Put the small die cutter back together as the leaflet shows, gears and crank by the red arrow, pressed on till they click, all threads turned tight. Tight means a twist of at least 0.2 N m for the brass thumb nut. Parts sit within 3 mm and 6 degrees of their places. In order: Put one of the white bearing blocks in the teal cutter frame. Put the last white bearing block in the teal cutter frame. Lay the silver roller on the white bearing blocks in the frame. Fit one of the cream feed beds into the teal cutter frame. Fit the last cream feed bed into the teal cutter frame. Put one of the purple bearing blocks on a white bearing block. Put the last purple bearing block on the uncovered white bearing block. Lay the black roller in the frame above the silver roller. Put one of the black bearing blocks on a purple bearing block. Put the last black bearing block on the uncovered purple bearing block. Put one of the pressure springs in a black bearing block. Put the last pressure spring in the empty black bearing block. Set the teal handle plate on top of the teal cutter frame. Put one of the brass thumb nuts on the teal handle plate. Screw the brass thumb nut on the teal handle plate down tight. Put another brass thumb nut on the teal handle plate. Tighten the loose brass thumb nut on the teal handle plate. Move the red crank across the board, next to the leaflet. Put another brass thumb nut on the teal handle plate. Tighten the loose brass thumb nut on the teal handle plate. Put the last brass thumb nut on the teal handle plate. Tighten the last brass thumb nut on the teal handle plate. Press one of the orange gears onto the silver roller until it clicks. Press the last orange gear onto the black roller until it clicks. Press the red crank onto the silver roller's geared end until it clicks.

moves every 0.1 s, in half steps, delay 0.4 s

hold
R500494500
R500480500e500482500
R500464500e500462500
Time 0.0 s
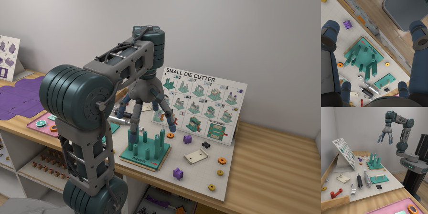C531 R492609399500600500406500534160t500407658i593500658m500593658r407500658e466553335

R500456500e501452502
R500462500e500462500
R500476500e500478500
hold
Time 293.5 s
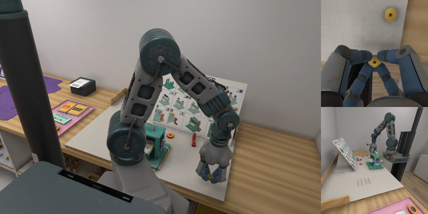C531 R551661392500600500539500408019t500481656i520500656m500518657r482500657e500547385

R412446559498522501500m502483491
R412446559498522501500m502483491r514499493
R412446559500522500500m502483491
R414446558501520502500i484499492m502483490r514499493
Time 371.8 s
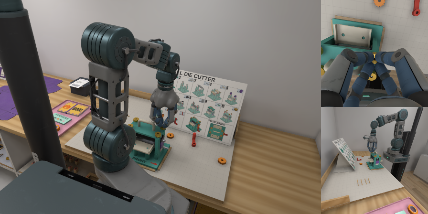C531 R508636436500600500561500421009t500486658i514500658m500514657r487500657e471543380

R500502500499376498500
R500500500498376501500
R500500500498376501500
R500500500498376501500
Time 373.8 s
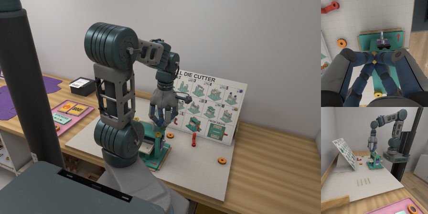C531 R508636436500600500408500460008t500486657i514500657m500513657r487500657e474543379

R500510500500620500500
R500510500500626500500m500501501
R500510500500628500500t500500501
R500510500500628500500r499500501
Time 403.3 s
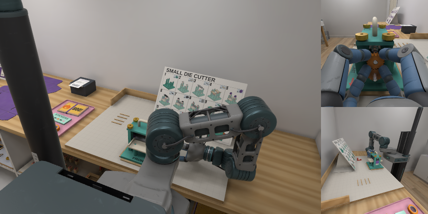C531 R513654427408503538529570565029t500478657i525500658m500526658r477500658e571592384

Rt500499501i498500500m500498500r499500500
hold
Rt500499501
Rt500499500
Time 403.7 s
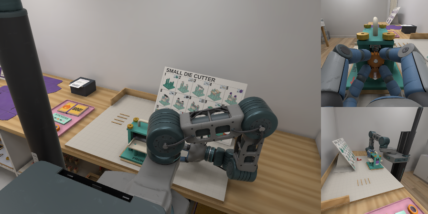C531 R514654426408503538529570565030t500478657i526500658m500526658r477500658e572592384

Rt500492500i507500500m500507500r493500500
hold
hold
hold
hold
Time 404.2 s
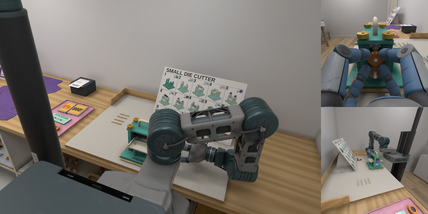C531 R514654426408503538529571565029t500476658i524500658m500525658r476500658e572592383

hold
R509496496499500498500
R523490492496500491500
R534482490491496479500t500505500i495500500m500494500r506500500
R534474495488492467500
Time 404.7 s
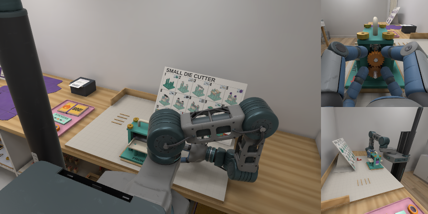C531 R515654426408503538529571565044t500469658i531500658m500532658r469500658e572592383

R532478506488480460500t500501500i499500500m500498500r502500500
R528490518492466458500t500506498i490500497m500491497r509500497
R527502528493454459500t500501500i499500500m500499500r501500500
R523508533497450462500t500505498i493500497m500493497r507500497
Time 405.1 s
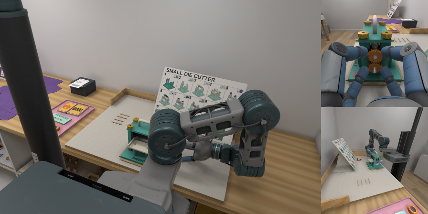C531 R520652424408514536535570562039t500471658i529500658m500529658r471500658e571585383

R522512531500450462500t500499501i502500501m500502501r497500501
R521512529502448463500
R519512530507448462500
R519514530510448463500e411498550
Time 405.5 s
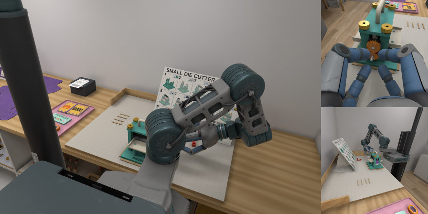C531 R526651427411543510538562568030t500475657i524500657m500524657r477500657e560571395

R519512530512448464500e390508535
R519512530517448463500e375526523
R518510529521448465500
R519510526522448467500
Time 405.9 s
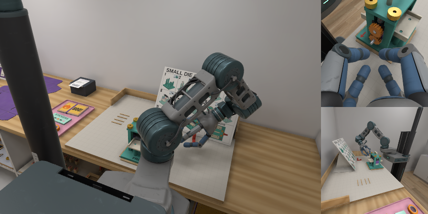C531 R531654433427566481525551582031t500474658i525500657m500525657r475500657e549568409

R520512523524448468500
R521514522527448471500
R520516520530446473500
R523516521533446477500
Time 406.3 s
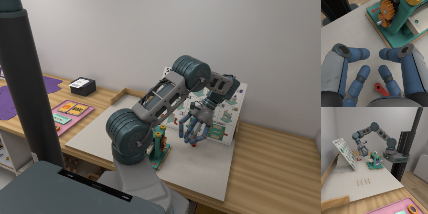C531 R536657439455584469503536593032t500474658i525500657m500525657r474500657e527572414

R522516519533448481500
R524516518534450486500
R521516518530456488500
R516512514523466492500
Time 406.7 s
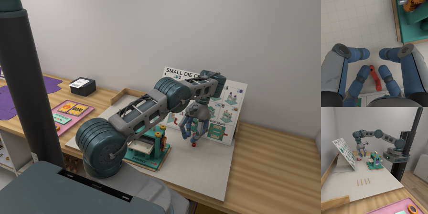C531 R541660444483596476473519594032t500474658i525500657m500525657r474500657e513590409

R508506509514480496500e494528480
R504502502506492498500
hold
hold
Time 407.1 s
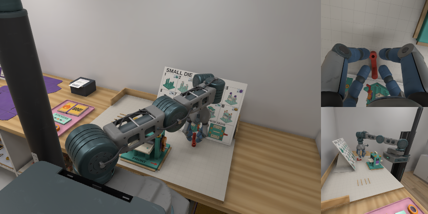C531 R546663449498600495443503582032t500474658i525500657m500525657r474500657e511604403

hold
R500500500
Re507500507
hold
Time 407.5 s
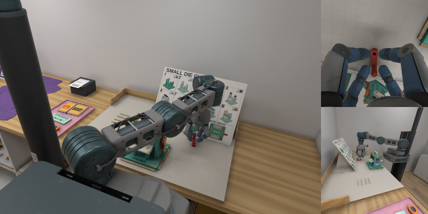C531 R546663450500600500438500579032t500474658i525500657m500525657r474500657e510607400

Re512500511
R500504500
R501520502
R501532502
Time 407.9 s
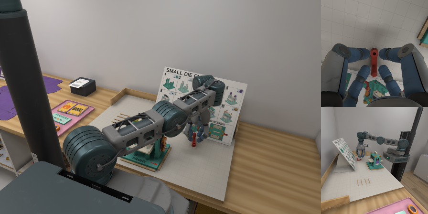C531 R546663450500600500438500579032t500474658i525500657m500525657r474500657e510607400

R500536500
R500532500500502500500
R500524500
R500518500e508516509
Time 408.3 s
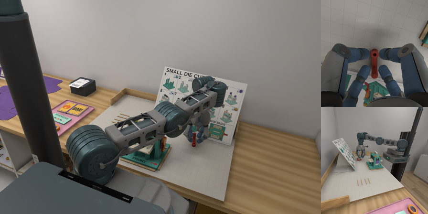C531 R547666450500600500438500579032t500474658i525500657m500525657r474500657e512609402

R501510502e509512511
Re502504503
hold
R499500498t500505500i495500500m500495500r505500500
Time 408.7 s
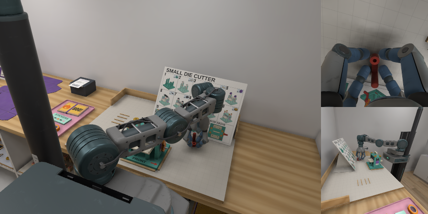C531 R547672450500600500439500579032t500474658i525500657m500525657r474500657e512615402

hold
Rt500505500i495500500m500495500r505500500
Rt500505500i495500500m500495500r505500500
Rt500505500i495500500m500495500r505500500
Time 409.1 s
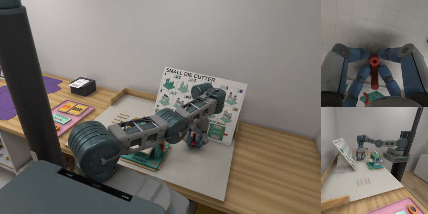C531 R547673450500600500439500579031t500475658i525500657m500525657r474500657e513616403

Rt500506500i495500500m500495500r505500500
Rt500500499i500500499m500494500r505500500
Rt500506497i493500497m500493497r507500497
Rt500513493i481500490m500482490r517500490
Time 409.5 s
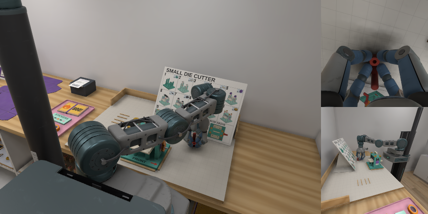C531 R547673450500600500439500579019t500481658i519500658m500519658r481500658e513616403

Rt500519490i473500484m500474483r525500484
R500498500t500515492i478500488m500479487r520500488
R500492500
R500484500
R500470500
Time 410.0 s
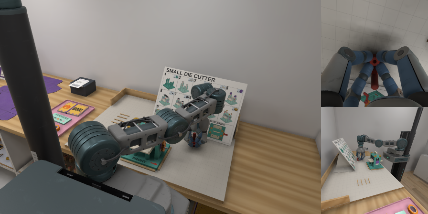C531 R547673450500600500439500579015t500483658i518500658m500517658r484500658e513616403

R500460500e494460490
R500460500
R499468498
hold
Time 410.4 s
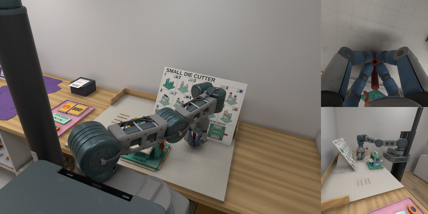C531 R547671450500600500439500579014t500483657i517500657m500516657r484500657e513615403

hold
R500500500
hold
hold
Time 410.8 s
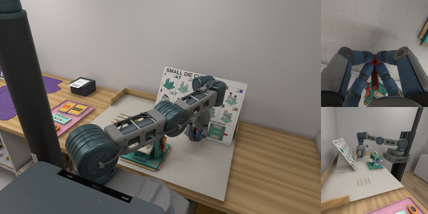C531 R546663450500600500439500579014t500483657i517500657m500516657r484500657e512607402

R498498497496506500500e491494497
R494496490491518504500
R488494484483530506500t500515492i477500487m501478487r520500488
R485494481477540508500t500514493i478500488m501479488r519500489
R484494479473544510500t500515492i477500487m501478487r520500488
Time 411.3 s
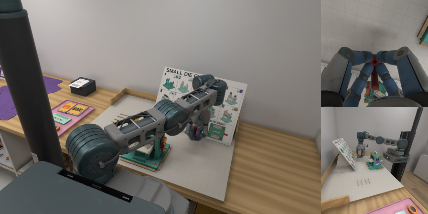C531 R547663450500600499439500580014t500483657i517500657m500516657r484500657e512607402

R485492476473546513500t500517491i474500485m501475485r523500486
R485492476474546515500t500519489i471499482m501473482r526499483
R483494478475546516500i470499481m501471481r527499482
R483494478479546518500m501471481
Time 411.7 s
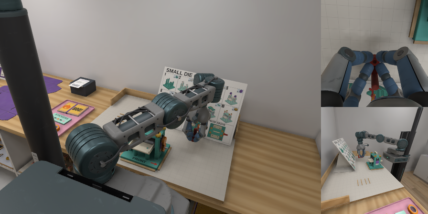C531 R544662446493599487459509591014t500483657i517500657m500516657r484500657e510601403

R487492475480546520500m501471481r526499483
R487492475481544522500m501472481
R487494475485544524500i470499481m501472481r526499483
R485494474486546526500i470499481m502471481r526499483
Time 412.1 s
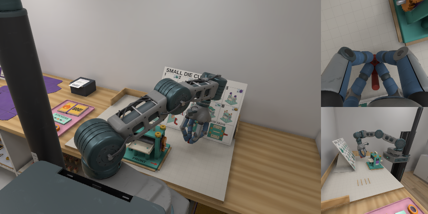C531 R540660441476593474489524596013t500484657i517500657m500516657r485500657e513590407

R487494473487546528500i470499481m502472482r526499483
R487494473490546528500i470499481m502472482r526499483
R484494472493546530500i470499481m502472482r526499483
R483494470496546531500i470499481m502472481r526499483
